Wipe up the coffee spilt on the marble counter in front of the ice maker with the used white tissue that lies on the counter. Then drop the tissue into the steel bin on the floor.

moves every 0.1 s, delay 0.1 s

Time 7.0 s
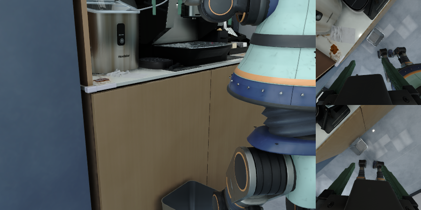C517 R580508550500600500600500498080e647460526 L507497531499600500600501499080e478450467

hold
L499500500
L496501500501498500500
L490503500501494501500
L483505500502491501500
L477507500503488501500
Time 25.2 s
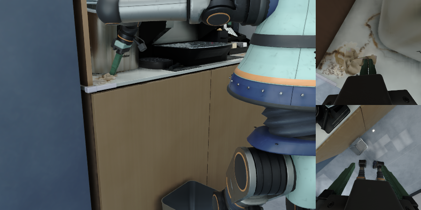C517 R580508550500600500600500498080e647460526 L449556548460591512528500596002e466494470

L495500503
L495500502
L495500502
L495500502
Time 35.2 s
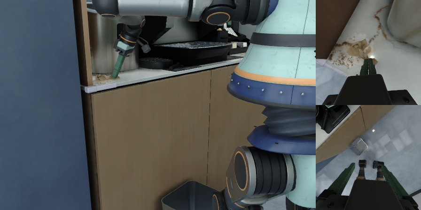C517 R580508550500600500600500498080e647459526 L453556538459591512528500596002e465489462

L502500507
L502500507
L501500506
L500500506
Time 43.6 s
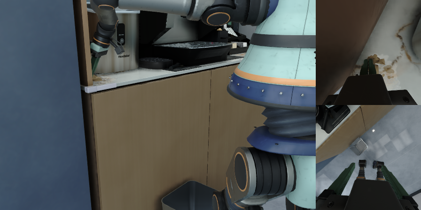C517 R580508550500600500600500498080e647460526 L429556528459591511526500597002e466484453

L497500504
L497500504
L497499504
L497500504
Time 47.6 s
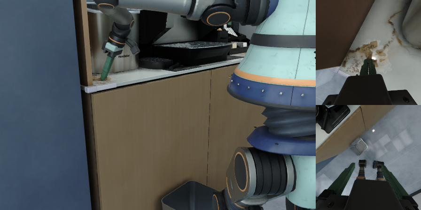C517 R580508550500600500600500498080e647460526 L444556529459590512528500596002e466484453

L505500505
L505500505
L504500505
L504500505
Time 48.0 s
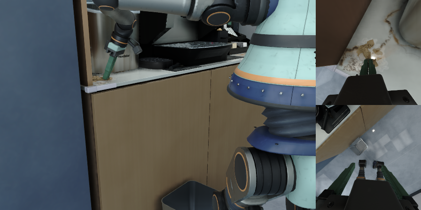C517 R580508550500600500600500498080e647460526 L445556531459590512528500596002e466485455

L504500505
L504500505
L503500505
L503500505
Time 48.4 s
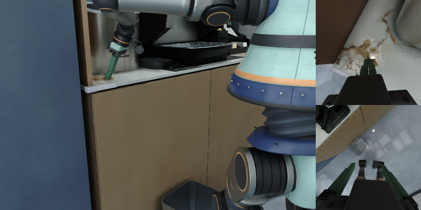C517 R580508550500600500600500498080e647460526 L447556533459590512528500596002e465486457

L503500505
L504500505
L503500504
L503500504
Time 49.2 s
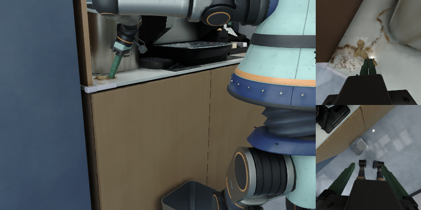C517 R580508550500600500600500498080e647460526 L450556537459590512528500596002e465489461

L502500505
L502500505
L502500505
L502500505
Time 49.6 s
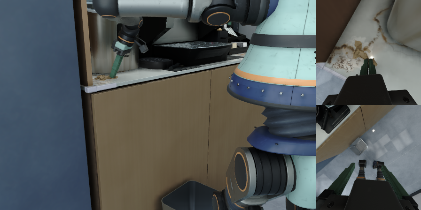C517 R580508550500600500600500498080e647460526 L451556539459590512528500596002e465490463

L502500504
hold
hold
hold
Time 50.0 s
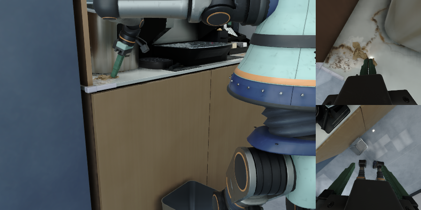C517 R580508550500600500600500498080e647460526 L451556541459590512528500596002e465491464

L499500501
L499500503
L500500505
L500500505
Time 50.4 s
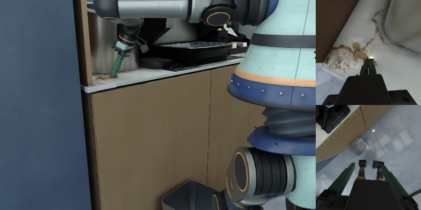C517 R580508550500600500600500498080e647460526 L451556541459590512528500596002e465491465

L500500505
L500499505
L500499504
L500500504
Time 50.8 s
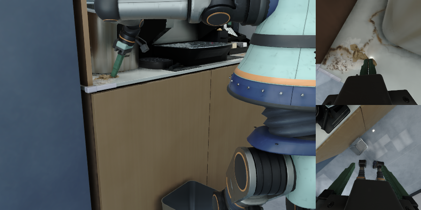C517 R580508550500600500600500498080e647460526 L451556543459590512528500596002e465492467

L500501505
L500500505
L500500505
L500500504
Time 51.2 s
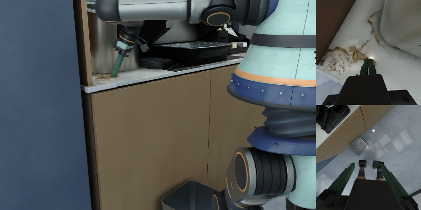C517 R580508550500600500600500498080e647460526 L451556545459591512528500596002e465493468

L500500504
L500500505
L500500505
L501500505
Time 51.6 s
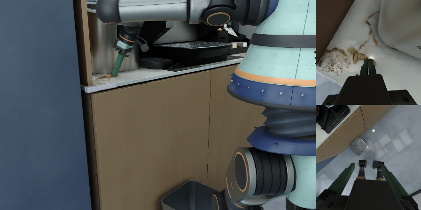C517 R580508550500600500600500498080e647460526 L451556547459591512528500596002e466494470

L501500504
L501500504
L501499505
L501500505
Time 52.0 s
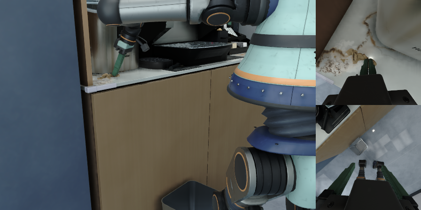C517 R580508550500600500600500498080e647460526 L451556549459591512528500596002e466496472

L502500504
L502500504
L502500504
L502500504
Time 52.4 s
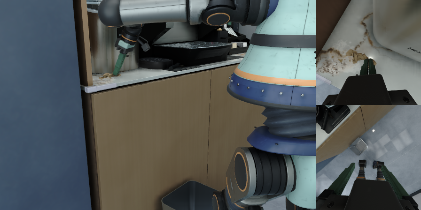C517 R580508550500600500600500498080e647460526 L452556551459591512528500596002e466497474

L502500504
L502500504
L503500504
L503500504
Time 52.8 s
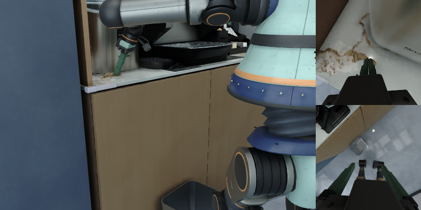C517 R580508550500600500600500498080e647460526 L453556553459591512528500596002e467497476

L503500503
L503500503
L503500503
L503500504
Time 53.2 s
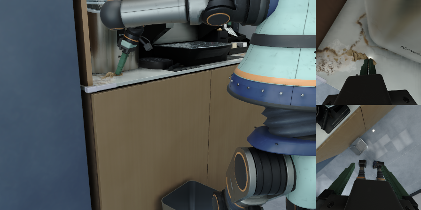C517 R580508550500600500600500498080e647460526 L454556554459591512528500596002e467498477

L503500504
L503500503
L504500503
L504500503
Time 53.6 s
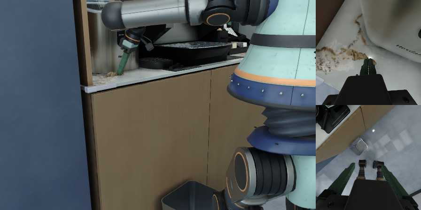C517 R580508550500600500600500498080e647460526 L456556556459591512528500596002e467499479

L503500503
L503499503
L503499503
L503500503
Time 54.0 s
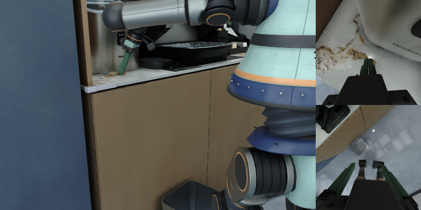C517 R580508550500600500600500498080e647460526 L457556557459591512528500596002e468500481

L504500503
L504500503
hold
hold
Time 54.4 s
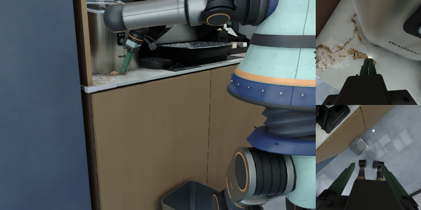C517 R580508550500600500600500498080e647460526 L459556559459591512528500596002e468501482

hold
L502500492
L504500485500499500500
L500500480
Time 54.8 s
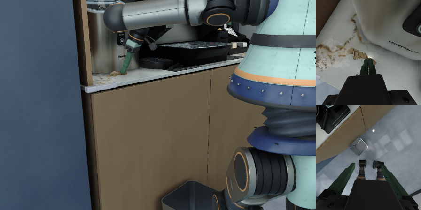C517 R580508550500600500600500498080e647460526 L459556558459591512528500596002e468500481

L493501478499499499500
L488501479
L485500482
L487500487500500500500
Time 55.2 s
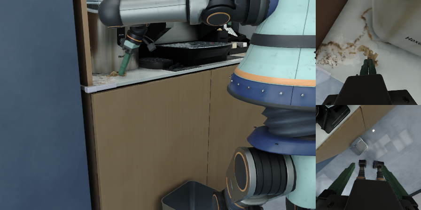C517 R580508550500600500600500498080e647460526 L457556549460591511526500596002e466496473

L489500491
L490500493
L490501494
L490501494
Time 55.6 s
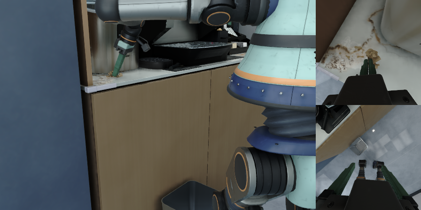C517 R580508550500600500600500498080e647460526 L452556544460591511527500596002e465493468

L489500494
L490499496
L490500497
L492501498
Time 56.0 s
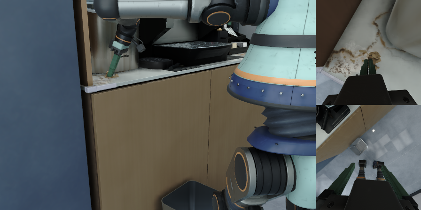C517 R580508550500600500600500498080e647460526 L447556542459591511527500596002e465491465

L492500498
L492500499
L492500499
L493500499
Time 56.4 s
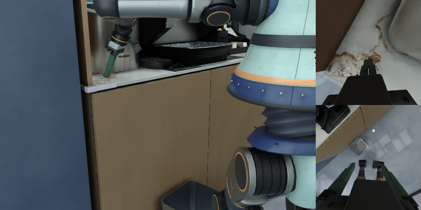C517 R580508550500600500600500498080e647460526 L444556541460591511527500596002e465491464

L492500499
L492500499
L493500499
L493500498
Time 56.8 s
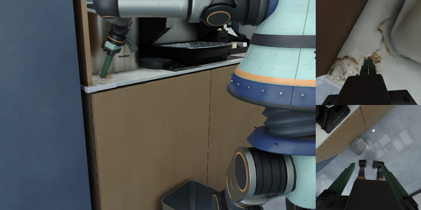C517 R580508550500600500600500498080e647460526 L440556540460591511526500596002e465490464

L492500497
L492500496
L493500495
L494500494
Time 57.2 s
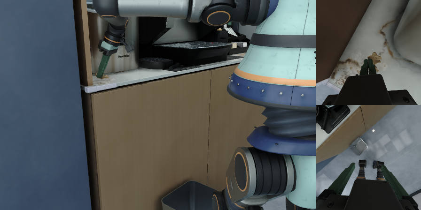C517 R580508550500600500600500498080e647460526 L437556539460591511527500596002e465490463

L494500494
L494500493
L494500490
L494500488e500497489
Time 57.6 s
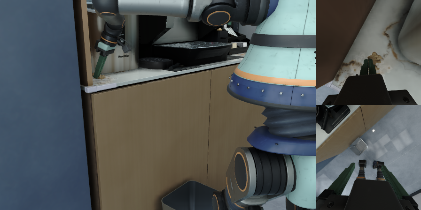C517 R580508550500600500600500498080e647460526 L434556536459591511527500596002e465488460

L494500487
L495500486
L497501486
L499500487
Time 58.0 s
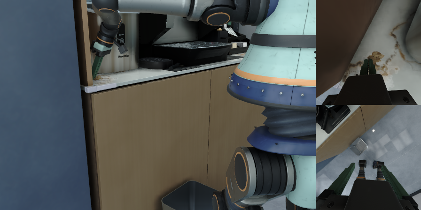C517 R580508550500600500600500498080e647460526 L432556531460591511527500596002e465486455

L502500488
L504500489
L506500491
L508500495
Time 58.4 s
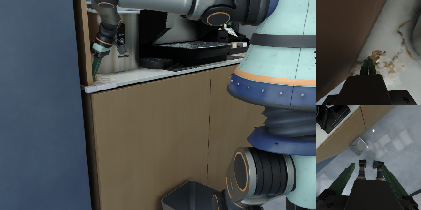C517 R580508550500600500600500498080e647460526 L432556525459591511527500596002e466483451

L508500498
L509500500
L508500501
L505500501
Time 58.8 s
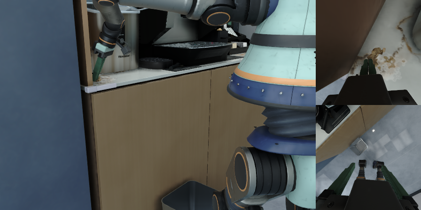C517 R580508550500600500600500498080e647460526 L436556524459591511527500596002e467482449

hold
hold
L503500503
L506500506
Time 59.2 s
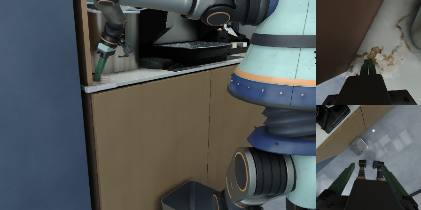C517 R580508550500600500600500498080e647460526 L437556524459591511527500596002e467482450

L507500508
L506500508500501500500
L506500508
L506500509
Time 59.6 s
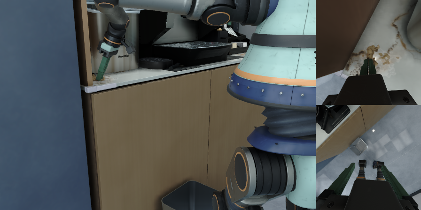C517 R580508550500600500600500498080e647460526 L440556527459591511527500596002e466483452

L506499509
L505499508500501500500
L504500508
L503500508
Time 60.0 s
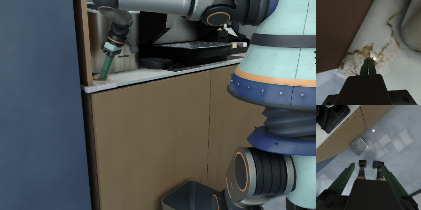C517 R580508550500600500600500498080e647460526 L442556531460591512528500596002e466485455

L503500507
L503500507
L503500508
L502500508
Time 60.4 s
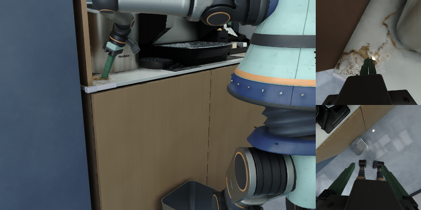C517 R580508550500600500600500498080e647460526 L444556534460591512528500596002e465487458

L501500508
L502500508
L502500507
L502500507
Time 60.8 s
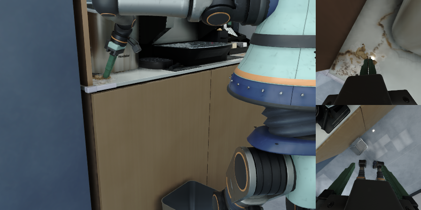C517 R580508550500600500600500498080e647460526 L445556538460591512528500596002e465489461

L502500506
L502500505
L502500505
L502500505
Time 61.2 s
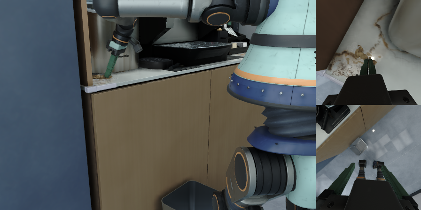C517 R580508550500600500600500498080e647460526 L445556540460591512528500596002e465490463

L502500504
L501500504
L501500505
L502500505
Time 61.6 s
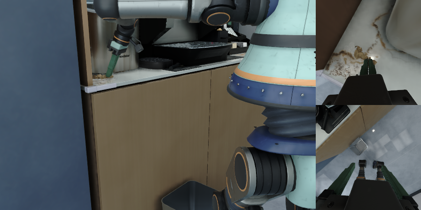C517 R580508550500600500600500498080e647460526 L446556542460591512528500596002e465491465

L502500505
L502500505
L502500505
L502499504
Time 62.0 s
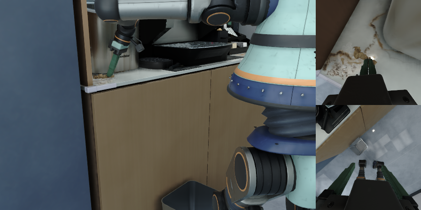C517 R580508550500600500600500498080e647460526 L447556544460591512528500596002e465493467

L502499503
L502500503
L502500503
L502500503
